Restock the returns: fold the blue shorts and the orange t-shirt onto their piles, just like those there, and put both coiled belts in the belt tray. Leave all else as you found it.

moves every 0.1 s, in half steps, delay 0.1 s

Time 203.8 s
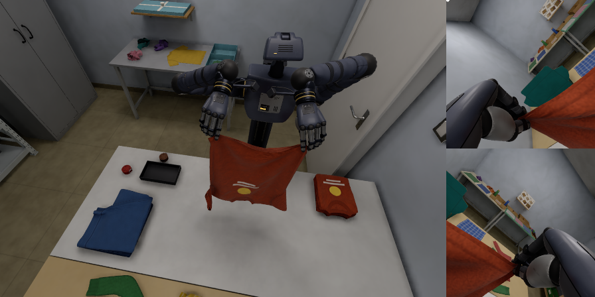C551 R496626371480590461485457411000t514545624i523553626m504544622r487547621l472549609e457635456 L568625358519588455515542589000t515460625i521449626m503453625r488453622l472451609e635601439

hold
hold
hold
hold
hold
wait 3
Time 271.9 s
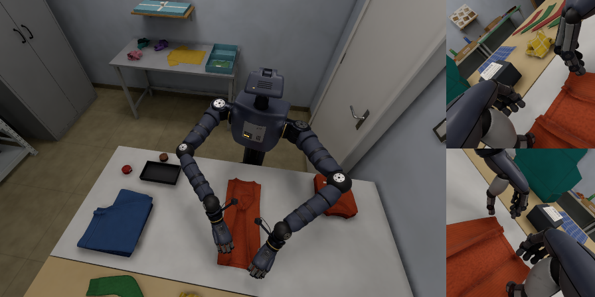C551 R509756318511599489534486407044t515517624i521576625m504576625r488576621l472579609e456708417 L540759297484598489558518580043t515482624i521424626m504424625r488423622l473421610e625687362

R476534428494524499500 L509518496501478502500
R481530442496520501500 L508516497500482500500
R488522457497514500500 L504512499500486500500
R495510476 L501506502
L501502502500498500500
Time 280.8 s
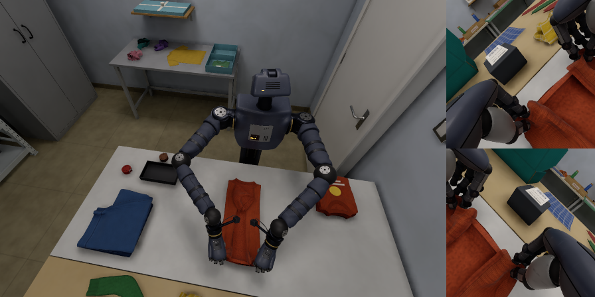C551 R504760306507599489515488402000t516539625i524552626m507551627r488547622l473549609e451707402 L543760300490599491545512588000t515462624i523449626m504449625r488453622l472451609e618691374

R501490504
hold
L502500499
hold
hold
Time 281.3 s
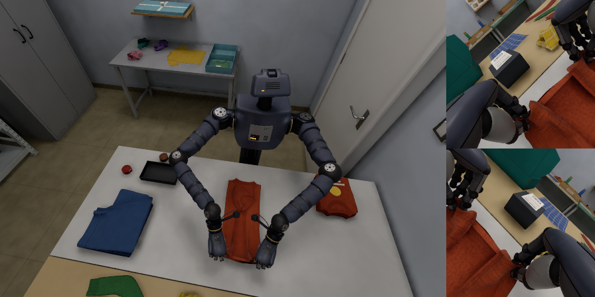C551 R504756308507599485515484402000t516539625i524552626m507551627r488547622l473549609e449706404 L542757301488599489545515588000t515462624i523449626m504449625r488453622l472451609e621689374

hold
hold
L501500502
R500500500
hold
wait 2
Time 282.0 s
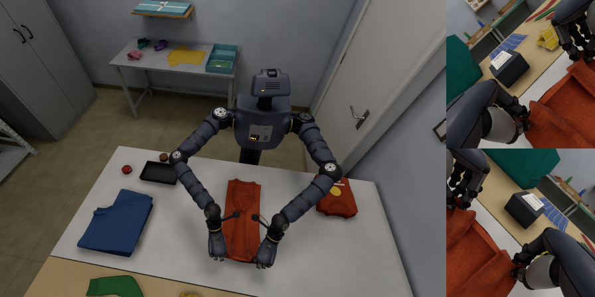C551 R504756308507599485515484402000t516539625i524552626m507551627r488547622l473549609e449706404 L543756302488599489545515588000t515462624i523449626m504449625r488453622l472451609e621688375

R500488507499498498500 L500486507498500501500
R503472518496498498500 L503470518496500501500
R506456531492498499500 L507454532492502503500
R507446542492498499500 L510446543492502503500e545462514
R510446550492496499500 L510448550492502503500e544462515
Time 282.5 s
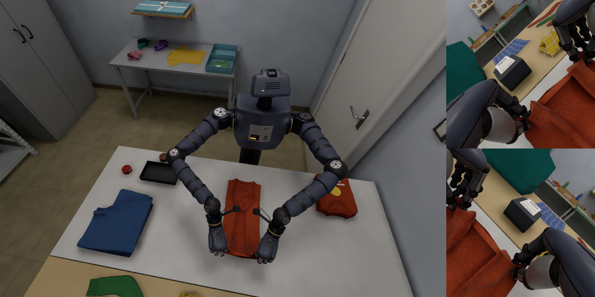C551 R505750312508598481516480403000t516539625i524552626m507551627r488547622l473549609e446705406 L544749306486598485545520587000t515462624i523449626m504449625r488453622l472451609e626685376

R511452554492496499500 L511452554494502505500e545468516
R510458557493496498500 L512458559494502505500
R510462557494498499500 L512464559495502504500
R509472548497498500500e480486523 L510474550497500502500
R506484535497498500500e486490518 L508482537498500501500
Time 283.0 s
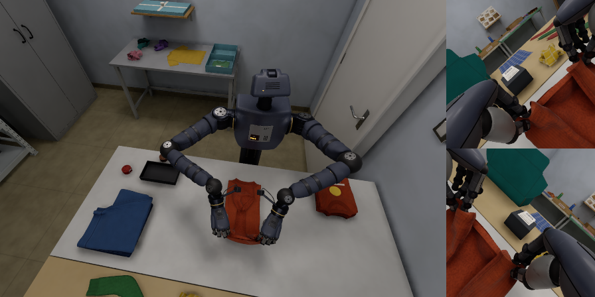C551 R508737327510596475519473405000t516539625i524552626m507551627r488547622l473549609e437702415 L547737321482596479545527585000t515462624i523449626m504449625r488453622l472451609e638677380

R503494518e492496509 L502492519
hold
hold
hold
hold
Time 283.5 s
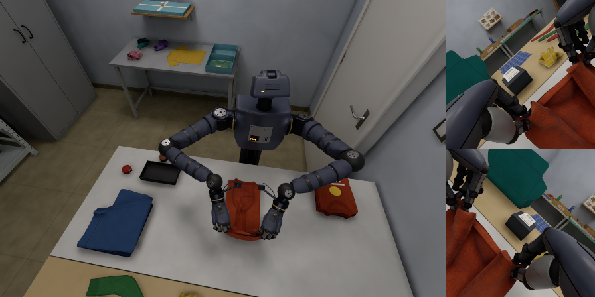C551 R508736330510596474519472406000t516539625i524552626m507551627r488547622l473549609e435700417 L547736324482596479545527585000t515462624i523449626m504449625r488453622l472451609e641676382

hold
L500502500
R501502502 L500504500
hold
hold
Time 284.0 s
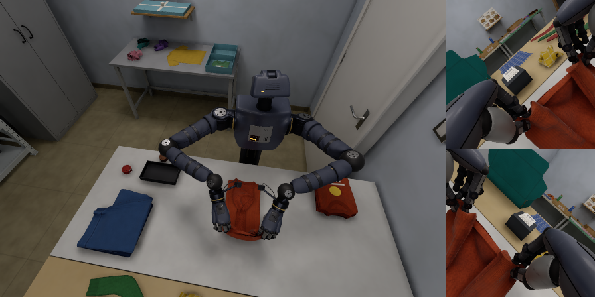C551 R508736330510596474519472406000t516539625i524552626m507551627r488547622l473549609e435700417 L547736325482596479545527585000t515462624i523449626m504449625r488453622l472451609e641677381

hold
hold
B497500500
B487500500
B473500500
L502494509497500500500 B459500500
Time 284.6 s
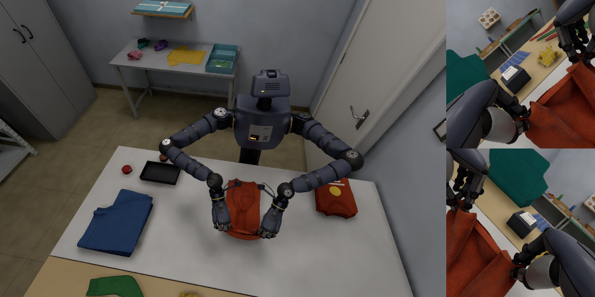C551 R509737333510596475519473406000t516539625i524552626m507551627r488547622l473549609e435700419 L547737327482596479545527585000t515462624i523449626m504449625r488453622l472451609e641677384

B449500500
B443500500
B440500501
B441500501
B446500500
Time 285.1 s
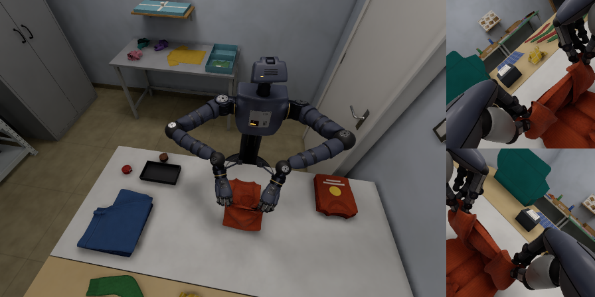C551 R512736363510596474519472406000t516539625i524552626m507551627r488547622l473549609e438700446 L550736358483596478545528585000t515462624i523449626m504449625r488453622l472451609e644677411

B455500500
B466500500
B479500500
hold
hold
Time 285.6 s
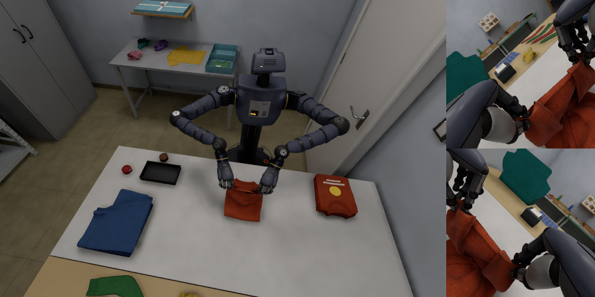C551 R513736383510596474519472406000t516539625i524552626m507551627r488547622l473549609e440700468 L552736377482596478545528585000t515462624i523449626m504449625r488453622l472451609e646677433

B500500500
hold
hold
hold
hold
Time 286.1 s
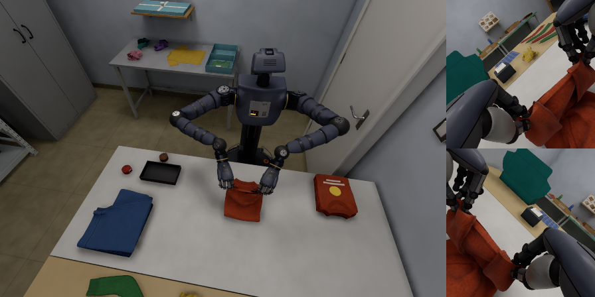C551 R513736383510596474519472406000t516539625i524552626m507551627r488547622l473549609e440700469 L552736377482596478545528585000t515462624i523449626m504449625r488453622l472451609e646677434

hold
hold
hold
hold
hold
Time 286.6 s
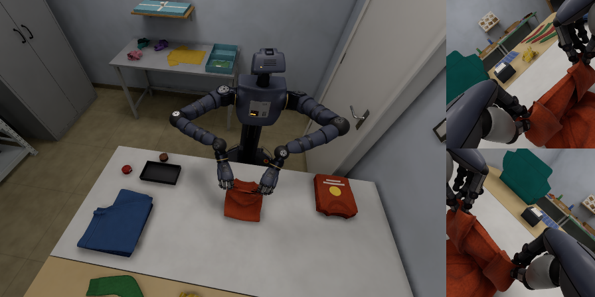C551 R513736383510596474519472406000t516539625i524552626m507551627r488547622l473549609e440700469 L552736377483596478545528585000t515462624i523449626m504449625r488453622l472451609e646677434

R501506512497500500500 L503506510498500501500
R502514523 L504514522497502502500
R505524536496500498500 L506524535495502504500
R507532542493498498500 L508532541494502502500
R506538545493498498500 L510538543495502504500
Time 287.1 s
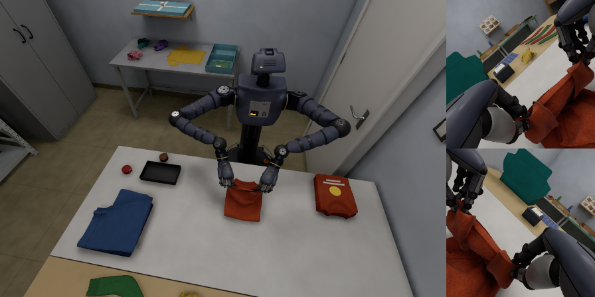C551 R514740388511595471519470407000t516539625i524552626m507551627r488547622l473549609e438703471 L553740382481595476546531583000t515462624i523449626m504449625r488453622l472451609e649680434

R505540544493498498500 L508540541494504505500
R504544539493498498500 L507544540494504505500e518540504
R506546535493498498500 L508546537495502504500
R505548534494498499500 L505548534494502502500
R504550532494498499500 L506550531492502503500
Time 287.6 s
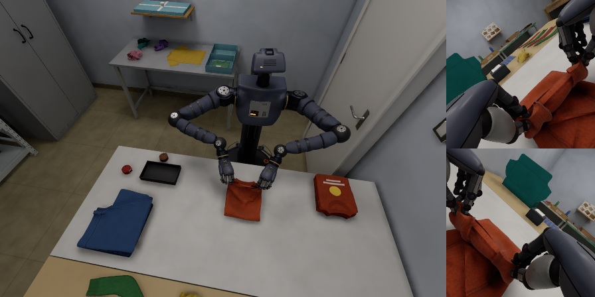C551 R516752399514593465520463409000t516539625i524552626m507551627r488547622l473549609e435710479 L555752393477593471547537580000t515461624i523449626m504449625r488453622l472451609e655691435

R504552529492498499500e496528521 L506552528494502505500
R506550528492500499500 L505550526495500504500
R504542522494500499500 L504542522495500504500e504536505
R501530514496500498500 L504530515
R500516507 L502516506498500501500
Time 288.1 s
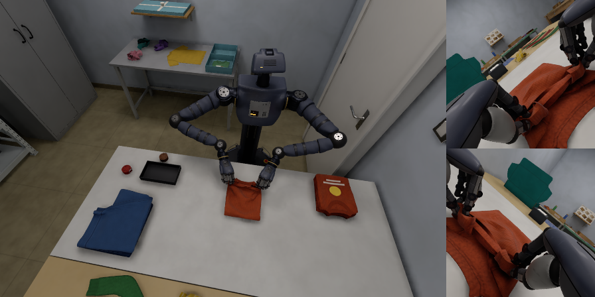C551 R517764406515590459521457412000t516539625i524552626m507551627r488547622l473549609e434718484 L556764399473590466546543578000t515461624i523449626m504449625r488453622l472451609e657704436

hold
L500500500
hold
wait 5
R500504503507500502500 L501502502506500495500
R501506504515500504500 L502506503513500490500
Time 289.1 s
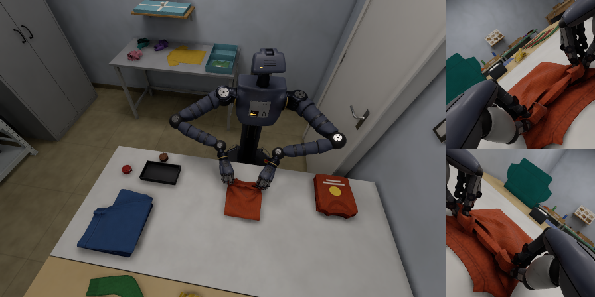C551 R517766406515590459520456412000t516539625i524552626m507551627r488547622l473549609e434720485 L556766400473590466546543577000t515461624i523449626m504449625r488453622l472451609e657706437

R499508506518502504500 L502508506516500491500
R500508507516502505500 L502508506514502492500
R501504504510500503500 L502504503509502496500
R500500503 L501500502503500498500
hold
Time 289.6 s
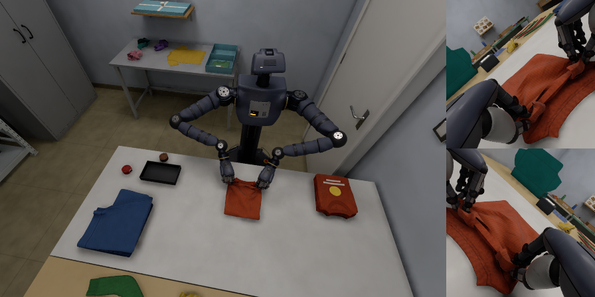C551 R517768408512595471521469407000t516539625i524552626m507551627r488547622l473549609e435717482 L557768401479595476549531581000t515461624i523449626m504449625r488453622l472451609e656701435

hold
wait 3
R500500500 Li496521490
Rt502529486i496486493m498491495r499503500l499503500 Lt503473487i497515493m501506496r500497500l500497500
Rt500510495i497498498m498501498r500507500l498510501 Lt502490496i498498500m500497499r500493500l499491501
Rt499494499i498509500m498510499r499519502l499515501 Lt501506500i499490500m500489500r499481502l500485500
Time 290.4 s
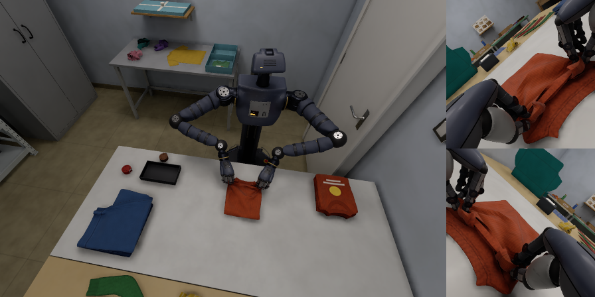C551 R517768408512595471521469407000t516539625i524552626m507551627r488547622l473549609e435717482 L557767401480595476549531581000t515461624i522449626m504448625r488453622l472451609e655701435

Rt500489500i499515501m499510499r500515501l500515500 Lt500510500i499486500m500488500r500486500l500484500
Rt500487500i499511499m499513499r500510500l501509499 Lt500513501i500485500m500489500r500490499l501490499
Rt500492500i499506499m499507500 Lt500508500i500493499m500495500
Rt500498500i499500499m499503500 Lt500502500i500500499m500499500r500498500
Ri500499500
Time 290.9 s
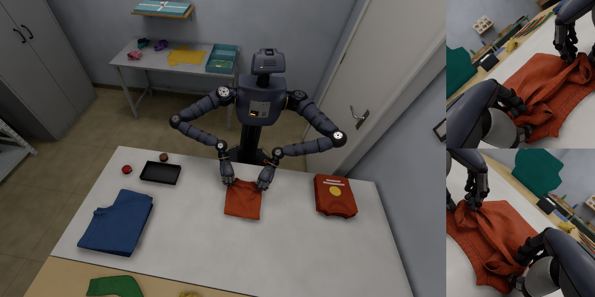C551 R517768408512595471521469407022t515528624i521566625m504565625r487564622l472566609e435717482 L557767401480595476549531581023t515471624i521433626m504435625r487436621l472434609e655701435

Rm500499500 Li500502500
hold
Ri500499500
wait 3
R502500509503500500500 L502500509502500499500
R503500518507500502500 L503500520506500498500
R504498529510500503500 L504498529509500496500
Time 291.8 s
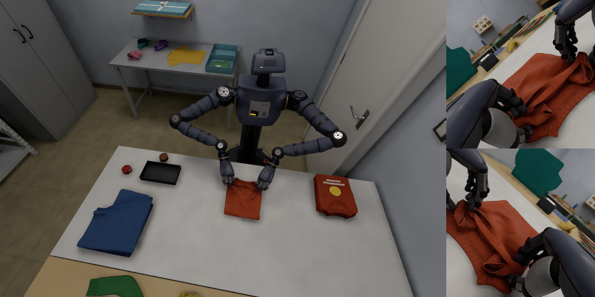C551 R517768409512595472521470407020t515529624i521564625m504565625r487564622l472566609e435717482 L557767402480595477549530582020t515471624i521436625m504435625r487435622l472434609e655701435

R508496537512500503500 L506496535510500493500e495476496
R507492540512500503500 L506492538511500492500
R506486535512500503500 L504486535512500493500
R504474519511498502500 L502476523511500494500
R504464505510498503500 L500464507506498495500
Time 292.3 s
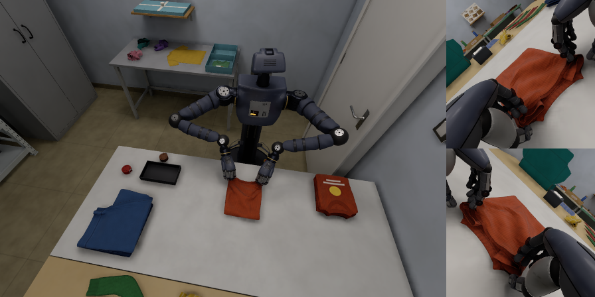C551 R519766418509598482522480404020t515529624i521564625m504565625r487564622l472566609e434715482 L559766412486598486551519584020t515471624i521436625m504435625r487435622l472434609e655696435

R499460496507498502500e500470487 L499458496505498496500
R498460491e500470490 L497460490
R498468491503498500500 L497468490502498499500
R500478493 L498478491502498499500
R501488494 L499488496
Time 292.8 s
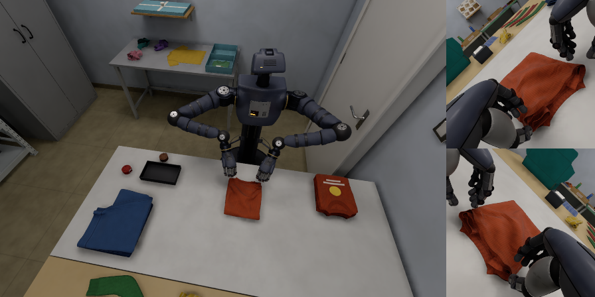C551 R519756418508599487524486404020t515529624i521564625m504565625r487564622l472566609e434708480 L559756411488599490550514586020t515471624i521436625m504435625r487435622l472434609e654687435

R500496497
hold
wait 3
R497500500
hold
hold
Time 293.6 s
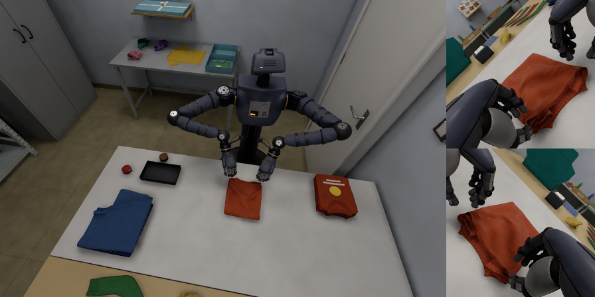C551 R519755417508599488524486404020t515529624i521564625m504565625r487564622l472566609e434707479 L559755411489599490550514586020t515471624i521436625m504435625r487435622l472434609e654686435

hold
R499496486503500500500t500492500i500509500m500508500r500509500l501509500 L498496487503500500500t500509500i500491500m500491500r500491500l500490500
R498492471t500483500i500517500m500517500r500513500l501517500 L494492469504498499500t500517500i500482500m500483500r500483500l500486500e490484497
R495488454504500499500t500484500i500517500m500515500l500515500 L491486452504496499500t500516500m500485500l500483500e481480494
R493486440507498500500m500511500r500511500l500508500 L487486440506496498500m500490500r500490500e477480492
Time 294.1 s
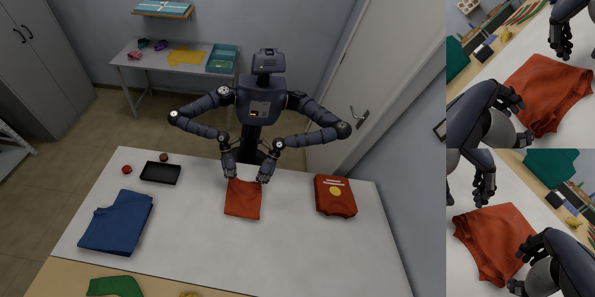C551 R518754413508599489524488404042t515519625i521575626m504576625r487574622l473578610e435707478 L558754406489599492549512586043t515482624i521424625m504424625r487423622l472423609e653685435

R494486435508498501500m500504500l500504500 L486488435506496498500l500495500e473486490
R495488434506498501500 L488490434506494498500t500502500e470488490
R495492434506500501500t500499500 L487492432506494498500
R494494435506500501500 L487494432506496498500
R492498433507498502500 L488498434506496498500
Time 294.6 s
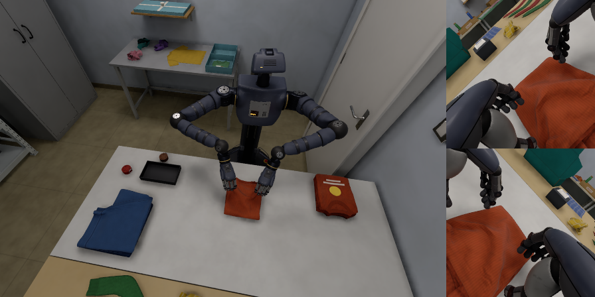C551 R516751395508600497525495403056t515511624i521582625m504582625r487582622l472585610e440704469 L554751389492600498545505589056t515489624i521418625m504418625r487417622l472415609e646681432

R492502433507498502500 L488502434508494497500
R496506435508498501500 L488506434508494497500
R495510436508498501500 L488508434508496497500e452512486
R495514436508498501500 L486514435508496497500e448518487
R495518436508498501500 L486516435506496495500e443526488
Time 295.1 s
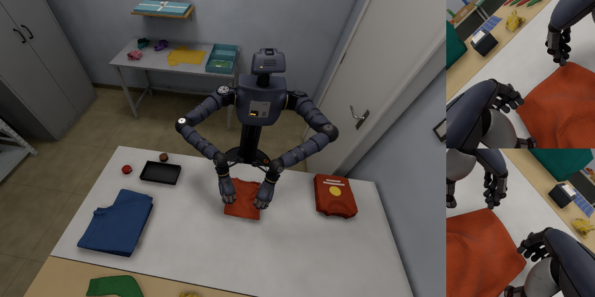C551 R514752377507600505527503404056t515511624i521582625m504582625r487582622l472585610e449704459 L551752371495600506541497591056t515489624i521418625m504418625r487417622l472415609e634684429

R496522438507498502500 L489522436506494495500e443536490
R497522442506498501500 L490522437506494498500e440534493
R498520454506500501500 L491520452504496499500
R498514467504500502500 L495514466503498498500
R498506484 L498508484
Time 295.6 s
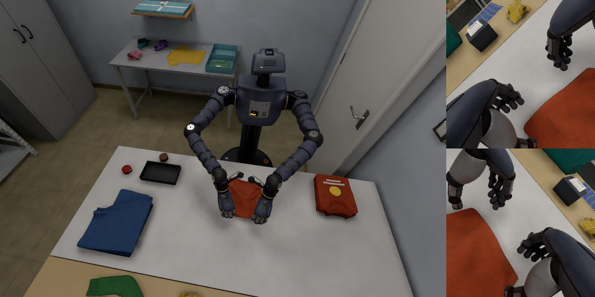C551 R514758363506599513529511405056t515511624i521582625m504582625r487582622l472585610e462706449 L548758356497599513537489592056t515489624i521418625m504418625r487417622l472415609e618692426

hold
hold
hold
R500500500
hold
R500504500 L499502498
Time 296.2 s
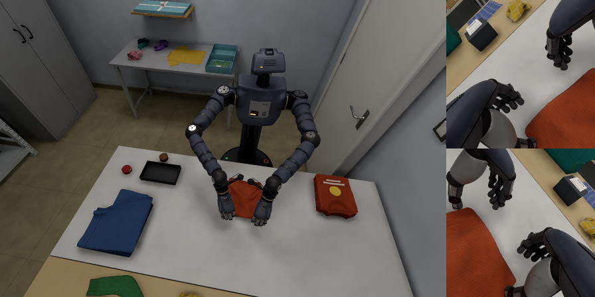C551 R513759362505599513529511405056t515511624i521582625m504582625r487582622l472585610e464706448 L548759354497599513537489592056t515489624i521418625m504418625r487417622l472415609e615694426

R499508498 L500508497
R499516496 L500518497
R501524494 L499524496
R499530496 L499528496
R499530498 L499530496
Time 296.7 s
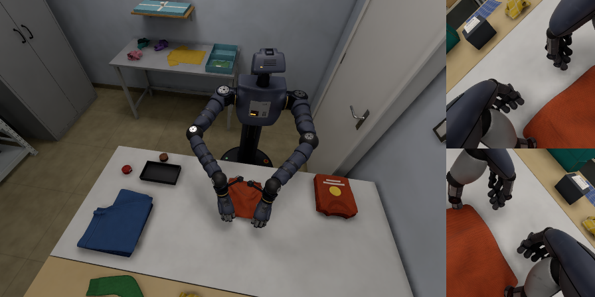C551 R513763361505599513529511405056t515511624i521582625m504582625r487582622l472585610e465708448 L547763353497599513537489592056t515489624i521418625m504418625r487417622l472415609e614696426

R499528498 L499530498
R500528497e506508498 L499528498
R502526499e504506499 L500526500
R502520499e504506499 L500520500
R500514500 L502512499
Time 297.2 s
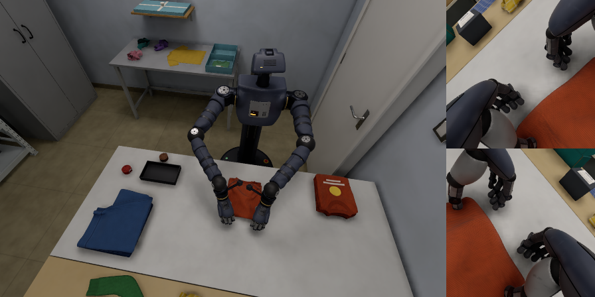C551 R513770360505599513529511405056t515511624i521582625m504582625r487582622l472585610e467711447 L547770353497599513537489592056t515489624i521418625m504418625r487417622l472415609e612702426

L500506500
hold
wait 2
R498502501t500505500i500495500m500495500r500495500l500496500 L501500502t500494500i500505500m500505500r500505500l500505500
R498502504 L502500503
R496502505t500505500i500495500m500495500r500495500 L502500503i500505500m500505500r500505500
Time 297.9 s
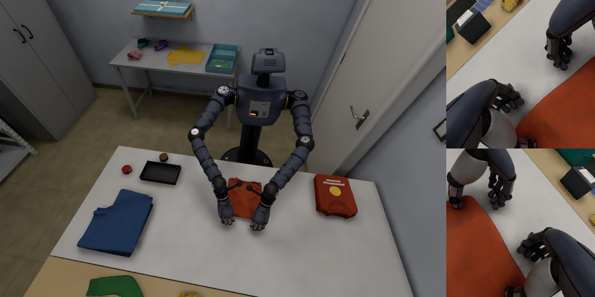C551 R513771360505599513529511405055t515511624i521582625m504581625r487582622l473584610e467711448 L547771353498599513537489592055t515488624i521419625m504418625r487418622l472416609e611702426

R498500504t499505500i500495500m500495500r500494499l500497500 L502500503t500496500i500505500m500505500r500505500l500504500
R498500504i500495500m500495500r500494499l500497500 L501502504t500496500i500505500m500505500r500505500l500505500
R498500504t499504500i500495500m500495500r500494500l500497500 L501502504t500496500i500505500m500505500r500506500
R499502506t500504500i500495500m500495500r500495500l500497500 L502500503t500496500i500505500m500505500r500506500l500505500
Rt500505500i500495500m500495500r500496500l500497500 L502500503t500496500i500505500m500505500r500506500l500505500
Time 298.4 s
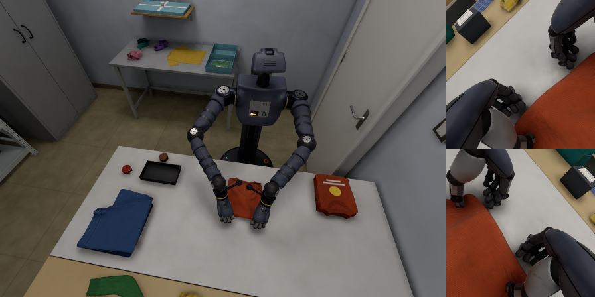C551 R512771361505599513529511405040t515518625i521573625m504573625r487572621l472578610e465711448 L548771354498599513537489592040t515482624i521427625m504427625r487427622l472424609e613702426

R498502504t500505500i500495500m500495500r500495500l500496500 L501502504t500495500i500505500m500505500r500506500l500505500
R498500504t500505500i500495500m500495500r500495500l500496500 L501502504t500495500i500505500m500505500r500506500l500505500
R498502504t499505500i500495500m500495500r500495500l500496500 L502502503t500495500i500505500m500505500r500506500l500505500
R498502504t499506500i500495500m500495500r500495500l500496500 L502502503t500495500i500505500m500505500r500506500l500505500
R498502504t499506500i500494500m500495500r500495500l500496500 L502502503t500494500i500505500m500505500r500506500l501506500
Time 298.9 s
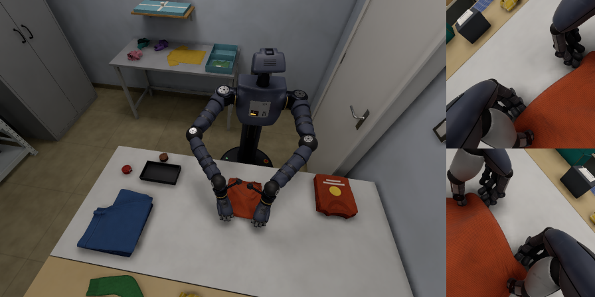C551 R512771363505599513529511405028t516523625i521566626m504565625r487565622l472573610e464711449 L548771355498599513537489592028t515477625i521435625m504435625r487436622l472432609e615701426

R498502504t500507500i500494500m500495500r500495500l500495500 L502502503t500494500i500505500m500505500r500506500l501506500
R498502504t500507500i500494500m500495500r500495500l500495500 L501502504t500494500i500506500m500505500r500506500l500506500
R498504504t499507499i500493499m500495500r500495500l500494500 L501502504t500493500i500506500m500505500r500506499l500505500
R498504504t499508499i500493499m500495500r500495500l500494500 L502504503t500492500i500506500m500505500r500506499l500505500
R498504504t499508499i500493500m500495500r500495500l500494500 L502504503t500492499i500507499m500506499r500506500l500506500
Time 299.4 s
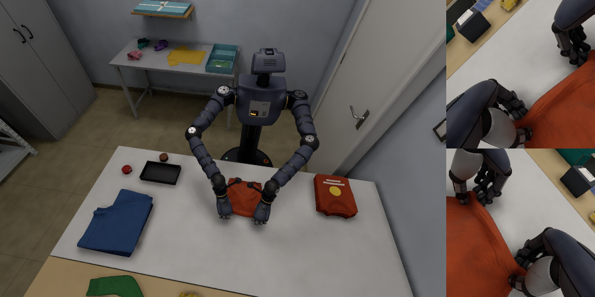C551 R512771364505599513529511405014t516529625i521558626m504558625r487557622l472565610e463711450 L549771357497599513537489592016t515472625i521441626m504441626r487445622l472440609e616700426

Ri500494500m500495500r500495500l500494500 L502504503t500491499i500507499m500506500r500505500l500506500
Rt500507500i500492499m500494500r500495500l500494500 Lt500491499i500508499m500506500r500505500l500506500
Rt500502499i500491497m500494499r500495500l501494500 Lt500496499m500506500l500506500
Ri500495499m500493499r500496500l501494500 Li499508498m500508499
Rt501518494i498489496m501495497l500493499 Lt501487496i499508497m500505497
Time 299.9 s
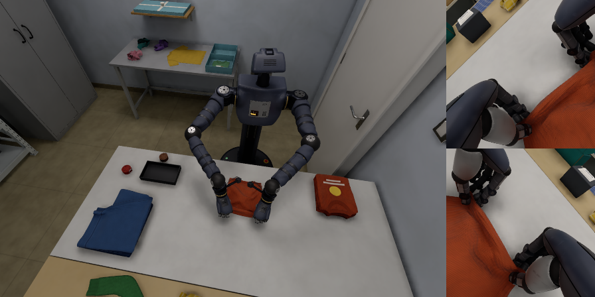C551 R512771364505599513529511405006t516532626i522554627m504552627r487550622l472556610e462711450 L549771357497599513537489592007t515468626i522446627m504446627r487453622l472449610e617700426

Rt502532488i498483493m501493495 Lt502473491i498513495m501507496
Rt504540482i497478490m501491494 Lt504461484i498518492m501509494
Lt505460482i498521490m501511494
hold
hold
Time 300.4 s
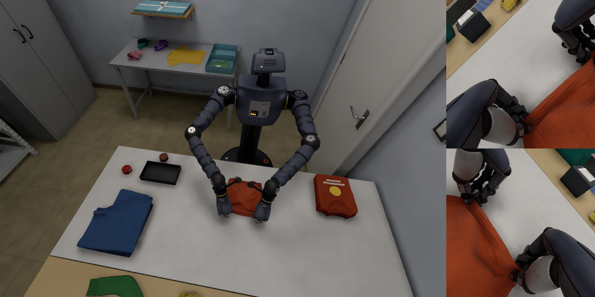C551 R512771364505599513529511405001t516535625i520553626m503551626r487547622l472549609e462711450 L549771357497599513537489592002t515465625i521447626m503448627r487454621l472452609e617700426

Rt503537482
hold
R500504500
R500496500499500498500 L503496500498500501500
R500482500497500500500 L504484502497498502500e514480499
R500464503493498500500 L504466505494498502500t505463482e520468500
R499446506489498498500 L503448508491498504500e528460501
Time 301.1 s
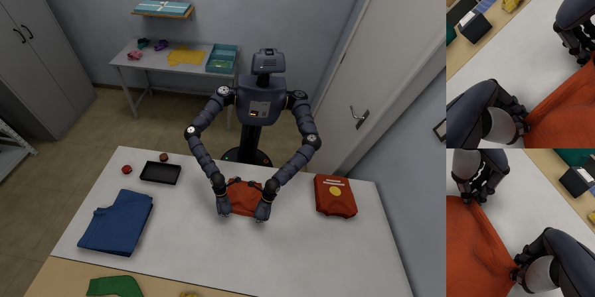C551 R512770364506599512529510405001t517536625i522553626m503551626r487547622l472549609e461711451 L549769357496599512537491593002t515464625i521447626m502448626r487453621l472452609e619698426

R499438508489500496500 L504438512489498506500e535456504
R500442510490500497500 L505440516491498504500e531456504
R500442513490498497500 L505442516491498504500
R502442519490498497500 L503444518490498503500
R502444523490500497500 L503444520490498503500
